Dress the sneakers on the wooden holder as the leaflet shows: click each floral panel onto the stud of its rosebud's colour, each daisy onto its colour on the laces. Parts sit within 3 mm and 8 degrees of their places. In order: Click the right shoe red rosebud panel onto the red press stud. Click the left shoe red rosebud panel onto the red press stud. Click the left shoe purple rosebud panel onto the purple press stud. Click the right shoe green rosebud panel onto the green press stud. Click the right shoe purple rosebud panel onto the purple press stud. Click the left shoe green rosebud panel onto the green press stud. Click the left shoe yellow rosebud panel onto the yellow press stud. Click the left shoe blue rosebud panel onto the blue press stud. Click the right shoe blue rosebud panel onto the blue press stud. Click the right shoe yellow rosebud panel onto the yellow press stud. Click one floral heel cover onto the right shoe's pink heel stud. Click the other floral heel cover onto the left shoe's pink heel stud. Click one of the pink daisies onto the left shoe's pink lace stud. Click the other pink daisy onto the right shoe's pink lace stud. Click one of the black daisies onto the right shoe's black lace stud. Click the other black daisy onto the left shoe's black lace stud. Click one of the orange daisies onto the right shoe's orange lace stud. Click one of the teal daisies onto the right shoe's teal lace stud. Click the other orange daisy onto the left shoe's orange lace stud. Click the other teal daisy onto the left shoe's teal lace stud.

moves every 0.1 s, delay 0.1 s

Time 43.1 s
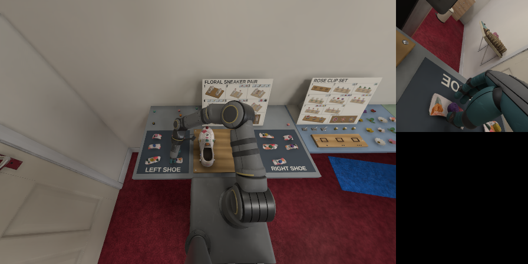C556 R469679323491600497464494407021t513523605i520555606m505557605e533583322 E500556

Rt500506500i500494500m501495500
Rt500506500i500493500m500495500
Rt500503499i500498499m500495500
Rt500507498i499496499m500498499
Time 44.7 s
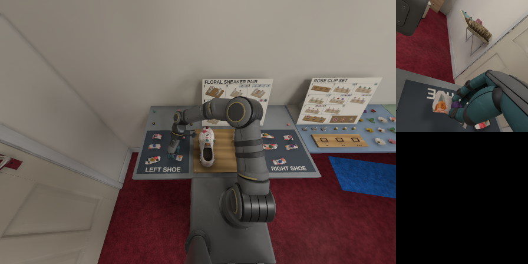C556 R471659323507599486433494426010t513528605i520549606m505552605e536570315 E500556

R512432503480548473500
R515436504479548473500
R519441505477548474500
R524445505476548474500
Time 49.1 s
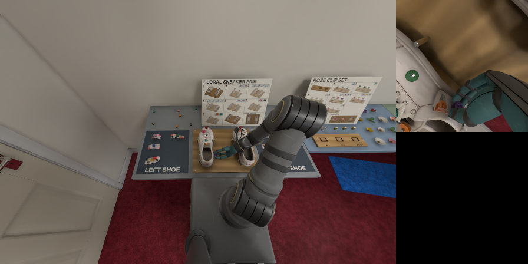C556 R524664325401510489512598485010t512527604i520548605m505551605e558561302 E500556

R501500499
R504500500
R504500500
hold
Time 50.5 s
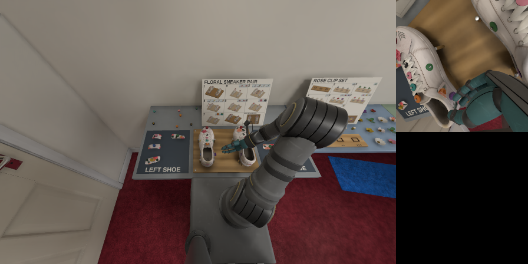C556 R538647327404514477510598519021t513522604i520555606m505557605e558551288 E500556

R561459514547475495500i500510500m500508500
R563471514546474492500
R563480514545474489500
R562488513544474486500
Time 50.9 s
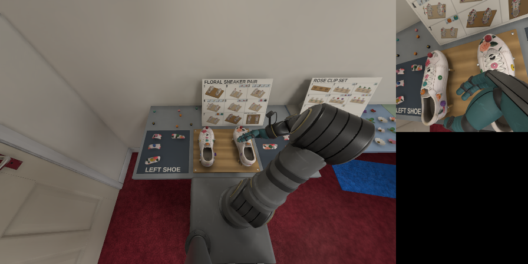C556 R558634331414537464503573568042t513512605i520567605m505567605e560550283 E500556

R561494513543474484500
R559500512541474481500
R557506511539475479500
R555514510536475476500
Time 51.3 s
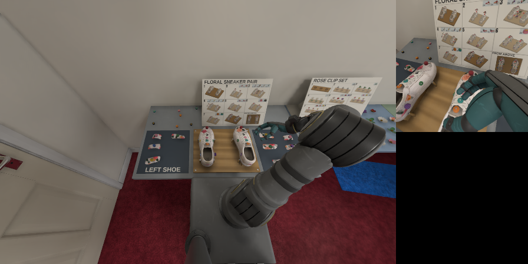C556 R579633335435569468487532594043t513512605i520567605m505567605e566553283 E500556

R553520509534476474500
R549528509531476473500
R545535508529477473500
R538544507526478473500
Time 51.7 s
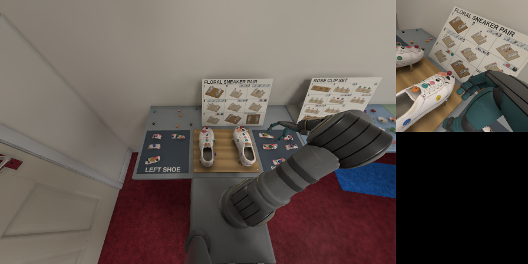C556 R598641339466593486465502594043t513512605i520567605m505567605e574557283 E500556

R532550505523480473500
R523553504519483475500
R517552503515486478500
R511545503511489482500
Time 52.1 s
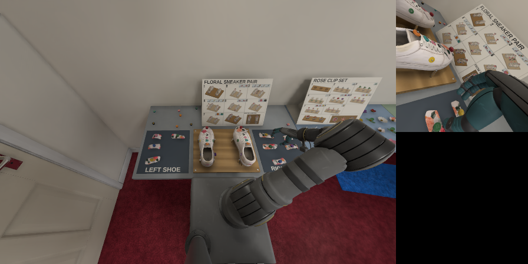C556 R610658342496600507443492582043t513512605i520567605m505567605e582563283 E500556

R507537502508492487500
R503523502504495492500
hold
hold
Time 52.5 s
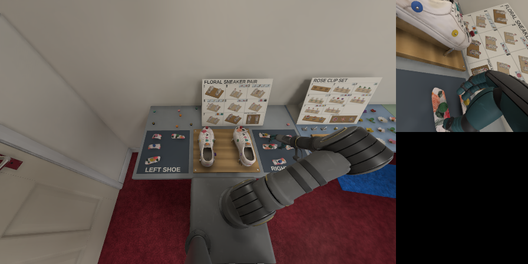C556 R613670343509598516435494576043t513512605i520567605m505567605e586568283 E500556

hold
hold
hold
R498506502501502500500t500507500i500495500m500495500
R496512504501504500500
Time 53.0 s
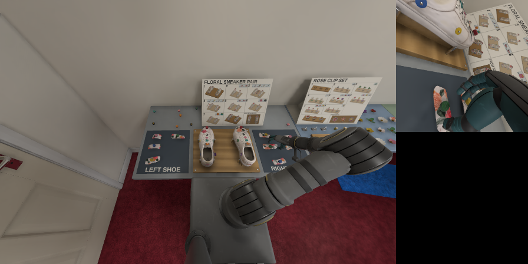C556 R613670343510598516435494576041t513512605i520567605m505566605e586568283 E500556

R495518506501505500500i500495500m500495500
R496520506500504500500t500505500i500495500m500495500
R497518505t500505500i500495500m500495500
R499514504i500495500m500495500
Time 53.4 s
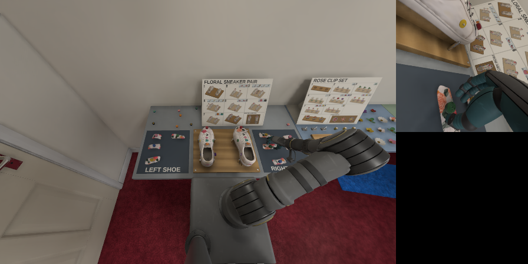C556 R611677344511598516439493579027t513520605i520560605m505559605e589571284 E500556

R500508502t500505500i500495500m500495500
Rt500505500i500495500m500495500
Rt499505500i500495500m500495500
Rt499505500i500494500m500495500
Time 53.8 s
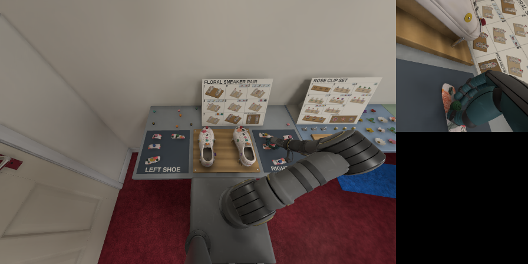C556 R611679345511598516439493579016t513525605i520554605m505554605e590573285 E500556

Rt500505500i500494500m500495500
Rt500501500i500494500m500500499
Rt500504499i500498499m500498499
Rt501510497i499497498m500496498
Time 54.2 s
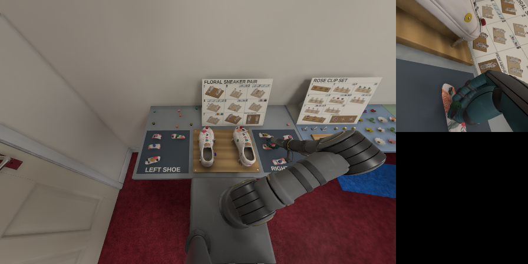C556 R611679345511598516439493579013t513526605i520550606m505552605e590573285 E500556

Rt501515495i499496498m500494498
Rt501512496m500495498
hold
R499498501t501510497
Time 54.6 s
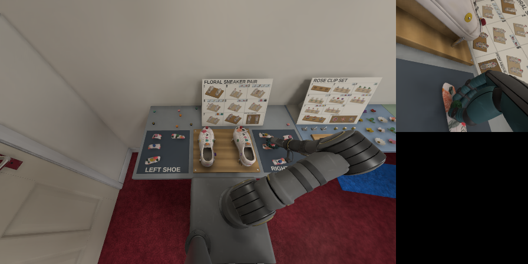C556 R611679345511598516439493579011t513528605i520551605m506552605e590573285 E500556

R498487500498497497500
R495472499495493494500
R490452498489486489500
R482438499483480485500
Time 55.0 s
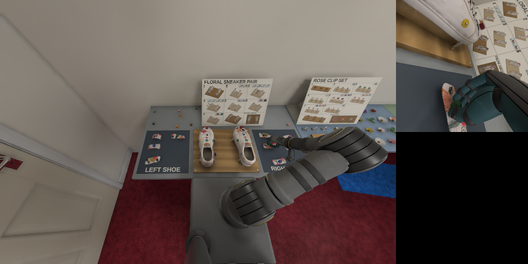C556 R610671344515598513434501575011t513528605i520551606m506552605e584566285 E500556

R472430500478473480500t501512497i499494498m499493498
R461429501474468477500t501513495i499493497m499493497
R448437502471464474500t501514495
R438448502469463472500
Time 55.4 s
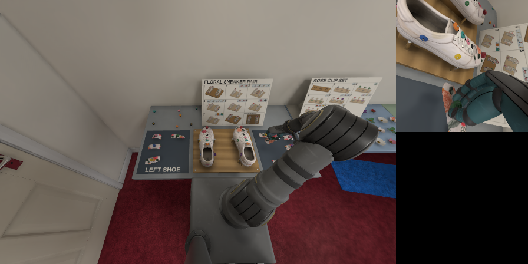C556 R599648344538592496417536543010t513528604i521550605m505551605e563553286 E500556

R430464501468462470500i498494498
R425477501468462470500
R420492500468461470500
R418504500469462471500
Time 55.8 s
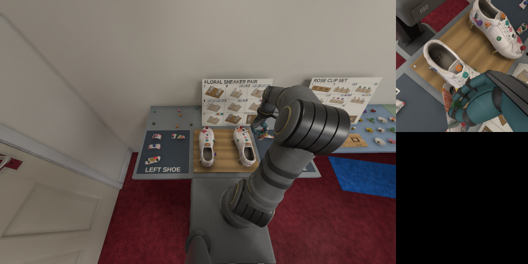C556 R576638344570571490429569488010t513528604i520551605m505551605e548549288 E500556

R421521500471463472500
R428534499474467475500
R447545499478472479500
R466549499483478484500
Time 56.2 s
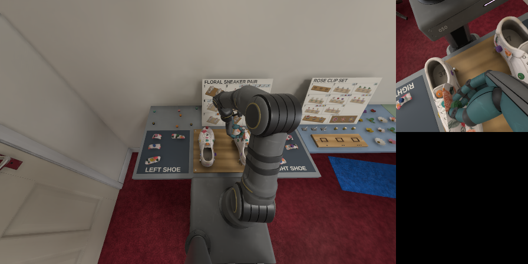C556 R552646344589545505466574442010t513528604i520551605m505551605e538558303 E500556

R486544499488485489500
R498536500492490493500
R503521500
R503510500
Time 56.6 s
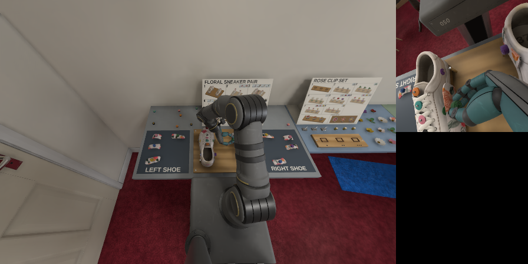C556 R549659344593535513483569430010t513528604i520551605m505551605e532568312 E500556

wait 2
R501500500
hold
R507501501498499501500
R512501501497498502500
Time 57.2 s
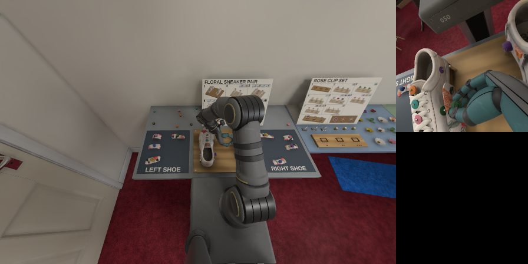C556 R549660344592536514484569430010t513528604i520551605m505551605e532568313 E500556

R515502501497498502500
R512502501
R510503501
R509503502
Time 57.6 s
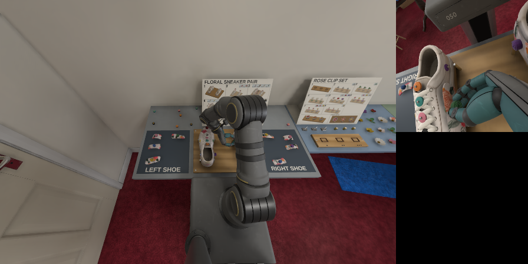C556 R553661345591538514484567427010t513528604i520551605m505551605e534568313 E500556

R508503502
R508503502t500513496i499493498
R509503502t499512496m500494498
R510503502t500514496
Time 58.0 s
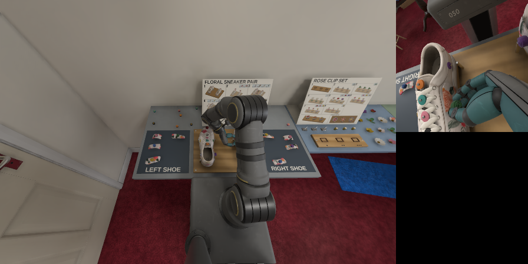C556 R555661345592538514484567427010t513528604i520550605m505551605e535568314 E500556

R512504502
R513504503t501515495
hold
hold
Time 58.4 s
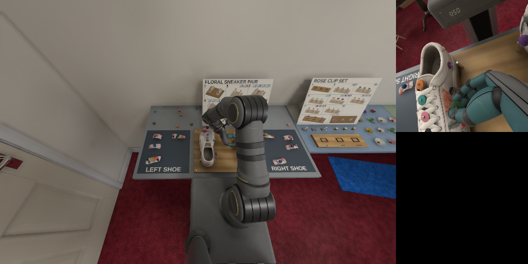C556 R556662345592538514483567427010t513527605i520550605m505550605e536568314 E500556

R508502502
R503501501
R499499501
R497498500
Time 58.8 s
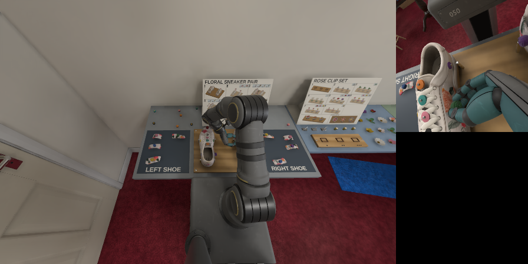C556 R555661345592538514483567427010t513527605i520550605m505550605e535568313 E500556

R497498500
hold
R498499500
Rt501514496m500493497
hold
Rt501510497i499495499m500495498
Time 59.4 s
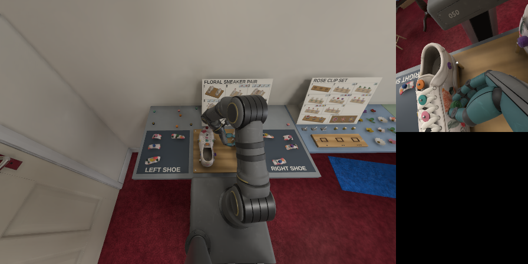C556 R554661345592538514484567427010t513528605i520551605m505551606e534568313 E500556

R497499500t500504499i500498499m500498499
R495497500t500499500i500501500m500501500
R491491499501502501500t500499500i500501500m500501500
R489483498503505502500t500498500i500502500m500502500
R497472499506510503500t500497500i500502500m500502500
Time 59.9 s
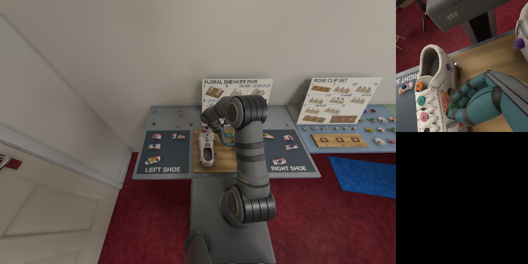C556 R552659344591538513482567428014t513527605i520552606m505553606e534567312 E500556

R510464499509515505500t500494500i500506500m500505500
R532459501514524508500t500490500i500511500m500510500
R553458502519531510500t500488500i500512500m500512500
R570465504523539512500
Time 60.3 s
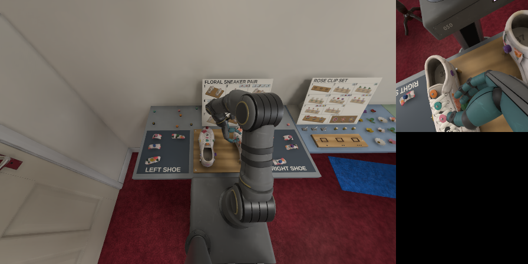C556 R559646344589545497461574446032t513518605i520562606m505562606e540558303 E500556

R579473504526543514500
R581482504527546515500m500502499
R581487503528547515500
R579493502528547515500
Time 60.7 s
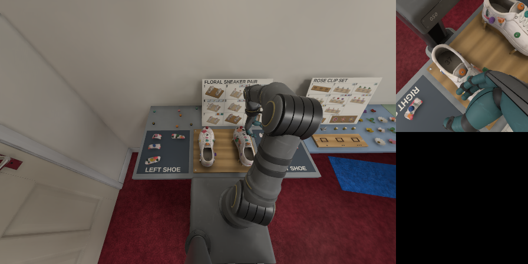C556 R585639345571564471433574498042t513512605i520566606m505567605e552554295 E500556

R579498502528546514500
R578503501529546514500
R578507501529546514500
R578514499529547515500
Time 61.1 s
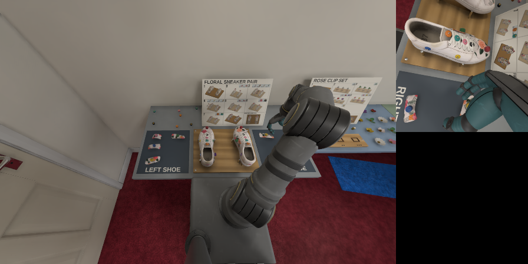C556 R610640345540585465437553557042t513512605i520566606m505567605e565557292 E500556

R578522499529546515500
R576534498528545515500
R570544498527543514500
R556553498523538512500
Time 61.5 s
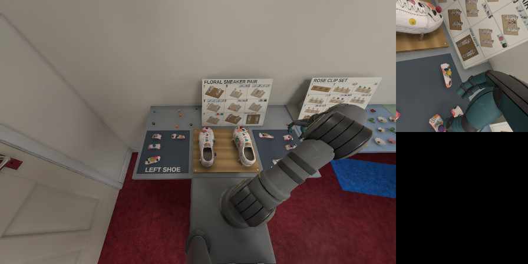C556 R635650345508598482473519594042t513512605i520566606m505567605e582567290 E500556

R541557498519531510500
R524552498514522507500
R512542499510515504500
R503526500506508502500
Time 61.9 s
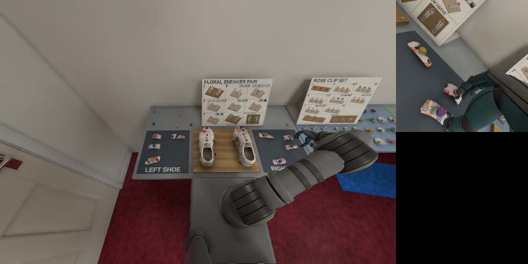C556 R646667344496600500502500600042t513512605i520566606m505567605e593578286 E500556

R499513501
hold
hold
hold
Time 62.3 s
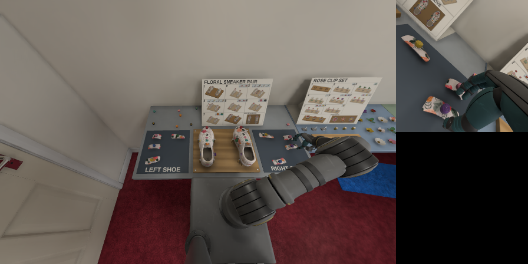C556 R646671344495600503506497600042t513512605i520566606m505567605e594580285 E500556

hold
hold
R499500501
R498500502
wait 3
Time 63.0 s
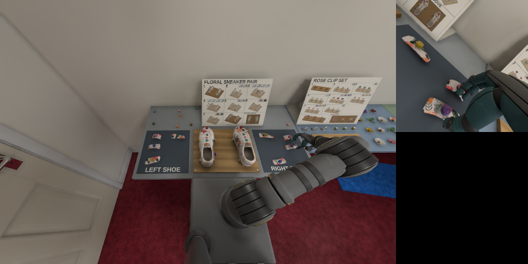C556 R646671345495600503505497600042t513512605i520566606m505567605e594580285 E500556

hold
R500505502500501500500t500506500i500495500m500495501
R500511504500503500500m500495501
R500518505t500506500i500494500m500495500
R500520504500503499500t500506500i500494500m500494500
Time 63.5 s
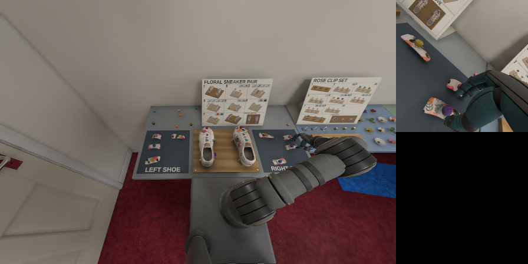C556 R646673346495600503508497600032t513517605i520562606m505563606e595581286 E500556

R500518502t500506500i500494500m500494500
R500514501i500494500m500494500
R500508500500501500500t500506500i500494500m500494500
Rt500505500i500494500m500494500
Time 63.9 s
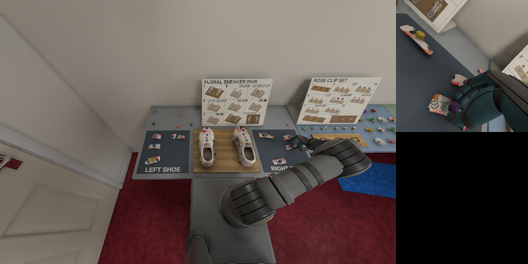C556 R646679346496600503509497600020t513523605i520555606m505556606e596585286 E500556

Rt500506500i500494500m500494500
Rt500506499i500493499m500494499
Rt500502499i499498499m500494499
Rt500506498i499497499m500498499
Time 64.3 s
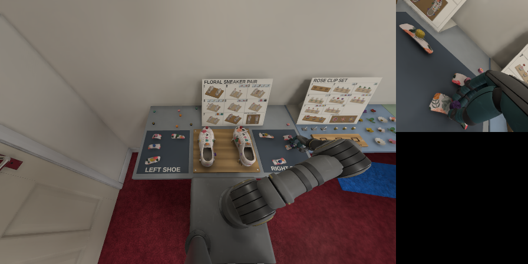C556 R646679346496600503510497599012t513526605i521550606m505551606e596585286 E500556

Rt501512496i498495498m500496498
Rt501517495i499493498m500495497
hold
Ri499492497m499494497
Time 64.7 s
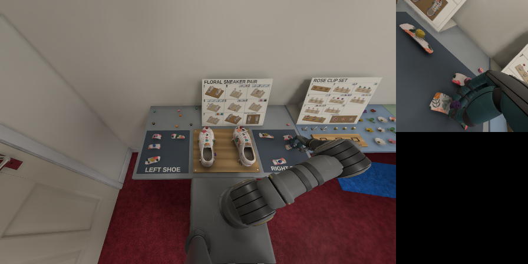C556 R646679346496600503510497599010t513527605i521550606m506551605e596585286 E500556

hold
hold
hold
hold
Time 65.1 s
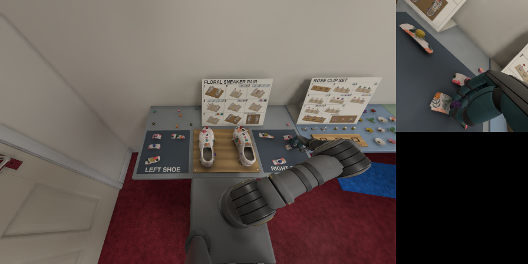C556 R646679346496600503510497599010t513528605i521550605m505550605e596585286 E500556

R500500500
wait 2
R499487500
R498471501
R495450501
R491436500
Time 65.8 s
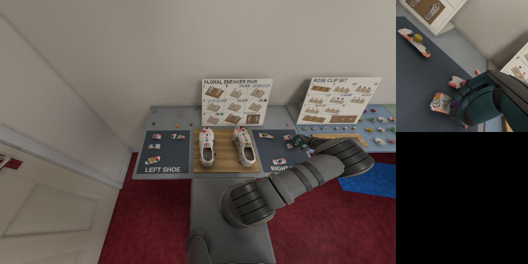C556 R645671346496600503510497599010t513527605i521550605m505550605e594579285 E500556

R486426498
R481421497
R474421495
R467423493498499501500
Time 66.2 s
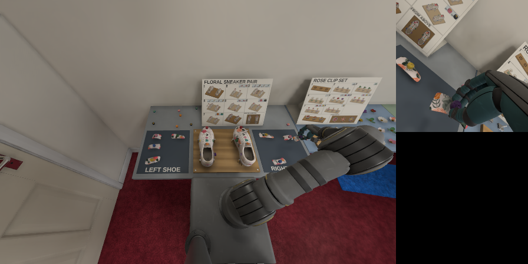C556 R640646345496600503510497599010t512528605i521550605m505550605e583564282 E500556

R458428492493493504500
R450435491487486508500
R441445491478478511500
R434454490470472512500
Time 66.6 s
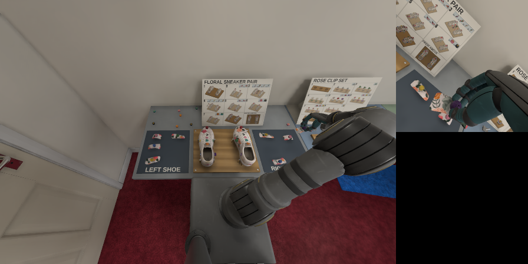C556 R624623342491599491497509600010t512527605i521550605m505550605e569553279 E500556

R428466489462468508500
R425477488458466502500
R423489488457464494500
R422499487460463486500t503515495
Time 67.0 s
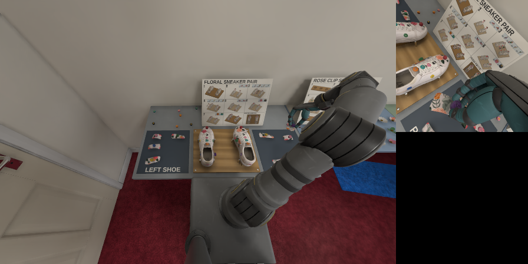C556 R600614336499585447461549578010t512527605i521550605m505550605e562552284 E500556

R423510486464463478500
R424519485470462471500
R428529485478461466500
R432539485487459464500
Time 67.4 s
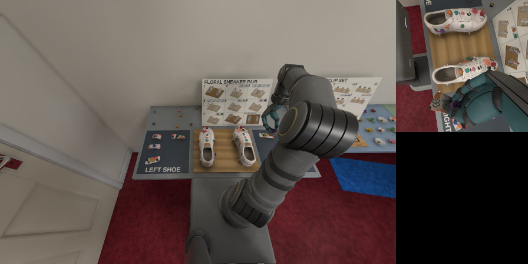C556 R576618331548553430457584534010t513528605i521550605m505550605e549548284 E500556

R438550484496457465500
R445559484503457467500
R456567485509459472500
R466570488512462479500
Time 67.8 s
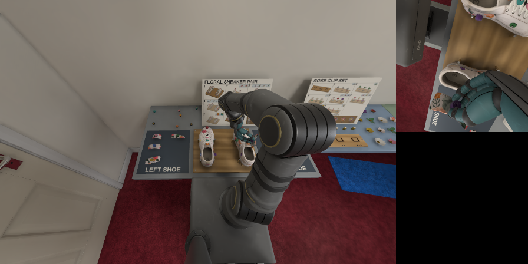C556 R558636327591523464483597518010t513528605i521550605m505550605e540548286 E500556

R476568491512469486500
R484563493510477492500
R491553496506487497500
R496542498e491525534
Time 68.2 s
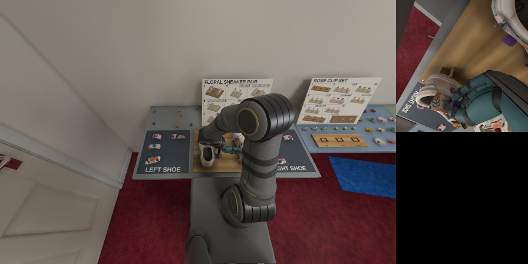C556 R552657325599511496490596525010t513528605i521550605m505550605e533556299 E500556

R499526499501498501500e497517521
hold
hold
hold
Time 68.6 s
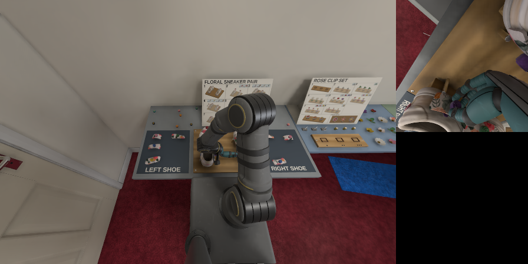C556 R551664325599512497489596526010t513528605i521550605m505550605e532560305 E500556

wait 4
R501499501
hold
hold
R501500500
hold
hold
R503500500500500497500
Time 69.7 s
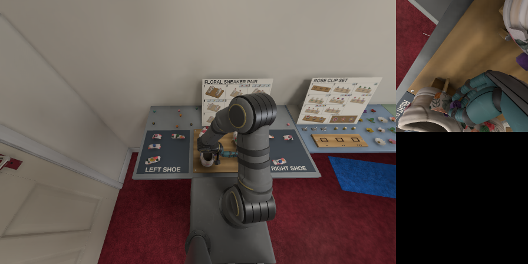C556 R551664325599512497489596526010t513528605i521550605m505550605e533560304 E500556

R505500501500501495500t501515494i497492497m501495498
R506500501
R507500501
R508500500
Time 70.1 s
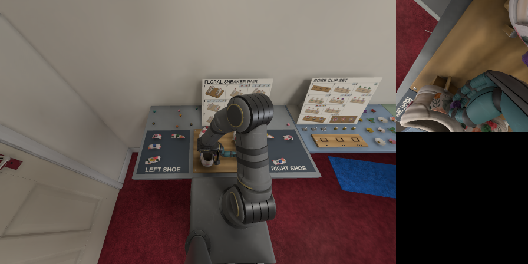C556 R553663325600508496494596526010t513527604i519550605m506550605e532561306 E500556

R509500499
R509500500
R509500500
R509500500
